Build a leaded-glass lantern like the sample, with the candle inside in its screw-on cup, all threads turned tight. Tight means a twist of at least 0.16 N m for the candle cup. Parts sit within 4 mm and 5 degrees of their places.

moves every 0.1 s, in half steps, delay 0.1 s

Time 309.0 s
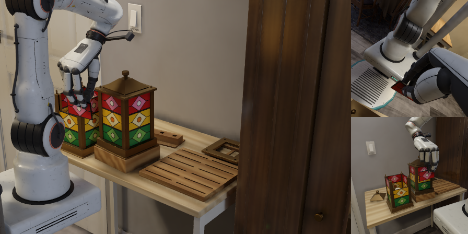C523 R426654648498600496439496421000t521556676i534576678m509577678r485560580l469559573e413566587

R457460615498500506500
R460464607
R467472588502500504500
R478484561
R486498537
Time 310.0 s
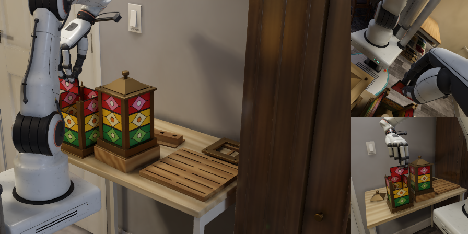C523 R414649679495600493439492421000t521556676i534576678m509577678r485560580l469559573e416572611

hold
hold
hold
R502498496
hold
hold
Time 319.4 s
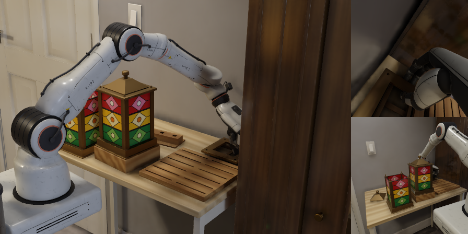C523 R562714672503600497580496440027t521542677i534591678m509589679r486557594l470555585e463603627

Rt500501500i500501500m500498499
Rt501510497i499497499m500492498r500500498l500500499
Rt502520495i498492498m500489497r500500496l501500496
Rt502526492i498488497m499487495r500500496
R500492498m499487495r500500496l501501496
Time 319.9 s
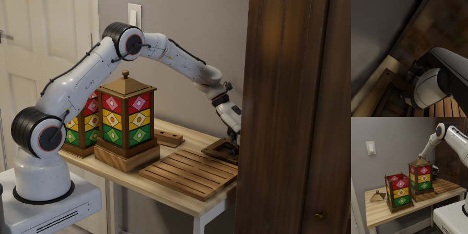C523 R562714672503600497580496440024t521544676i533589678m509589678r486557590l470555581e463603627

R500482498i499489496m499486495r500500496l501501496
R500472498r500501496
R498466500m499487495r500501496l500501497
R490468505t502526491r500501496l500501497
R475470512502496500500
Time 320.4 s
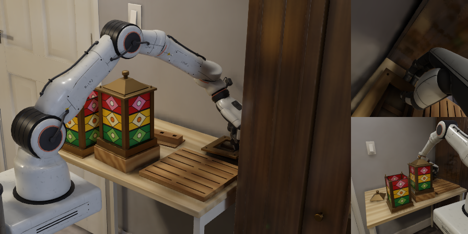C523 R561709672504600497580495440023t522543677i534588677m509587678r486557584l470557576e462600626

R453466523502490502500r500501496l500501497
R432456534502486502500
R414448543502484502500
R405444548500482504500i498491498m500489496r499502499l500501499
R399440550500482504500
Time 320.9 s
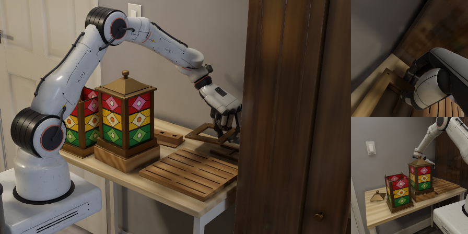C523 R542697682504600499587496451023t521543677i533588677m509587678r486559580l469559573e449589623

R397440552502482504500
R397440552502480504500t501526492i499490497r500502499
R397438552502480506500
R397438552502480506500
R397440552500480506500
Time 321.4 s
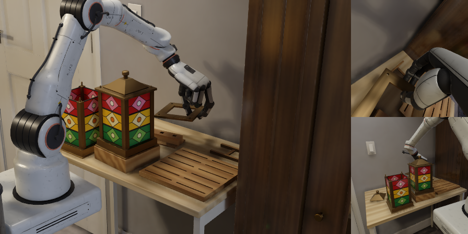C523 R514681697503600500594498467023t522543677i533588678m509587678r486561580l469559572e433579618

R399440552500480506500
R399440552502478504500
R399438550502478504500
R395438550502476506500
R395438546502470506500
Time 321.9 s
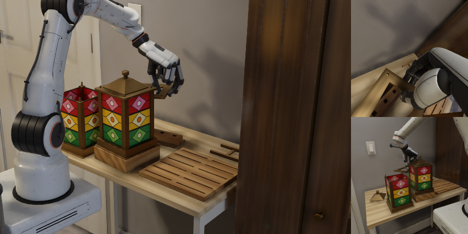C523 R486666711501600501599499487023t522543677i533588678m509587678r486561580l469559572e422574614

R392442536502466506500
R385450523502460506500
R380460503500450506500
R377472483500440506500
R380484469500434506500
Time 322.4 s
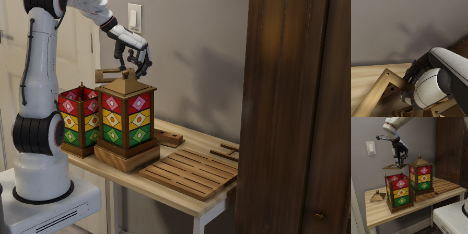C523 R455655715499600500596501529023t522543677i533588678m509587678r486561580l469559572e413568600

R390496462500434506500
R406506461500436504500
R424508466500444504500
R442506471500456504500
R461506480500470506500
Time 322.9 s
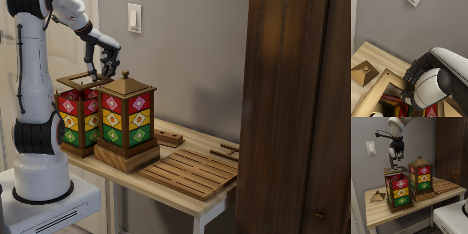C523 R431656706498600499567502574023t521543677i533588678m509587678r486561580l469559572e410565579

R479508489500484504500
R492506494500492504500
hold
hold
hold
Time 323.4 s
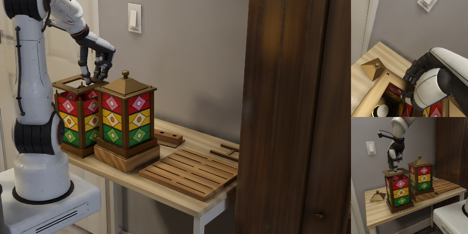C523 R428658705497600499561503580023t521543677i533588678m509587678r486561580l469559572e410565576

hold
hold
R504498496498500502500
hold
hold
hold
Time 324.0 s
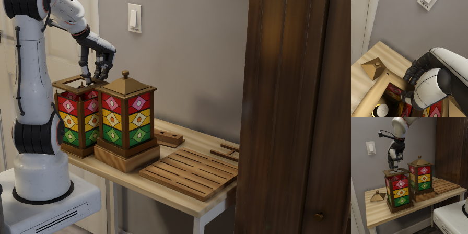C523 R428658705496600499561504580023t521543677i533588678m509587678r486561580l469559572e410565576

R502506500498500498500
R502516502498498498500
hold
hold
hold
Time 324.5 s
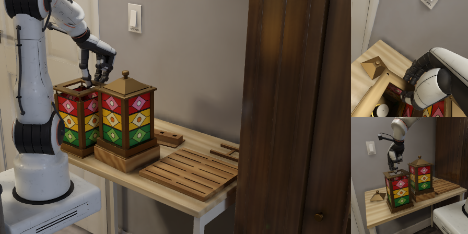C523 R428661705497600498560504580023t521543677i533588678m509587678r486561580l469559572e410565578

hold
R500504500
R500512500
R502514500
R502510498
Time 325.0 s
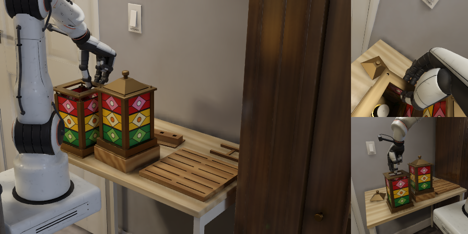C523 R428663706497600498560504580023t521543677i533588678m509587678r486561580l469559572e410565579

hold
R500500498
hold
Rt500526491i499492497m499488495
hold
R502504498
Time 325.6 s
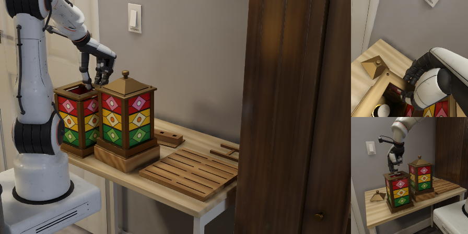C523 R428664706497600498560504580023t521543677i533588677m509587678r486561580l469559572e410565579

R502510498
R502508496
hold
R500496498
hold
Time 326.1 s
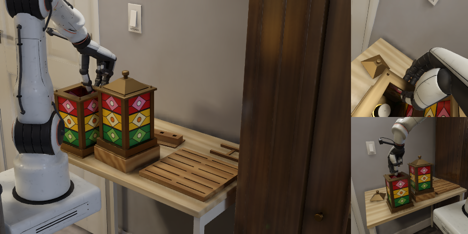C523 R428666706497600498560504580023t521543677i533588677m509587678r486561580l469559572e410565580

hold
hold
R502498498500500500500t500513497i500496499m500494498
Rt501500500i500499500m500499500
Rt500499500i500501500m500501500
R500494498t500499500i500502500m500502500
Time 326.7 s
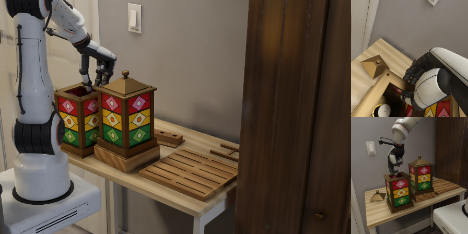C523 R428666706497600498560503580026t521541677i534588677m509588678r486561580l469559572e410565580

R500478496t500499500i500503500m500502500
R500460498t500498500i500503500m500503500
R500462506500502500500t500495499i500506500m500506500r500497504l501498503
R499476520500504500500t500496500i500504501m500506500r500495505l501496505
R497490544500508500500t500498500r500499507l501497507
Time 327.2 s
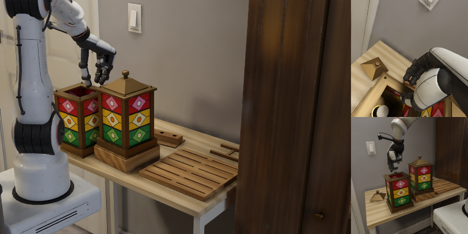C523 R428659707497600498561503579035t521537677i534594677m509594678r486559582l469558574e410565580

R494496570502514498500r500499505l500499504
R492504597502520498500l501500503
R488512611502524496500i500501500r500500503l501500502
R484538609504528496500r500500503l501500502
R481566593506528496500r500500503l500500503
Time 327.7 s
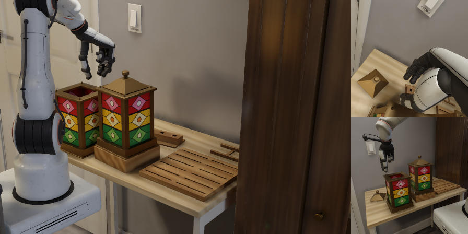C523 R426660731499600499574502568039t521536677i534596678m509596678r486558589l470556581e409571608

R480594567504528496500r499500503
R479608545504526496500r499500503l500500503
R482604531504522496500
R485588521504516496500
R491562511504510498500
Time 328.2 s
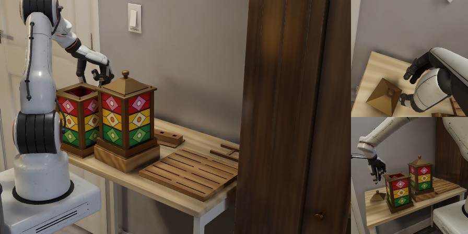C523 R421686746503600500588498548039t521536677i534596678m509596678r485557593l469555585e403584631

R496540500
R500518498
hold
hold
R500496496
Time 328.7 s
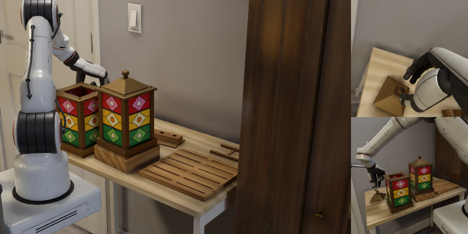C523 R420694747503600501589496546039t521536677i534596678m509596678r485557593l469556585e403586634

hold
hold
hold
R500496498
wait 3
R500518496
R498538496500502500500
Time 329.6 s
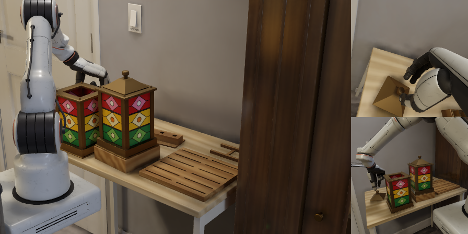C523 R420694748503600501589496546039t521536677i534596678m509596678r485557593l469556585e403586634

R498546496
R500540498
R502522498
R502506498
hold
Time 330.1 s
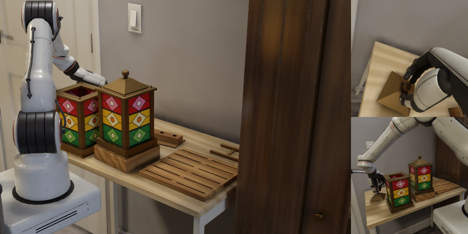C523 R420704747503600501589496545039t521536677i534596678m509596678r485557593l469556585e402589637

hold
Rt500504500i500496500m500497500
Rt500506500i500494500m500495500
Rt500506500i500494500m500495500
Rt500505500i500494500m500495500
Rt500505500i500494500m500495500
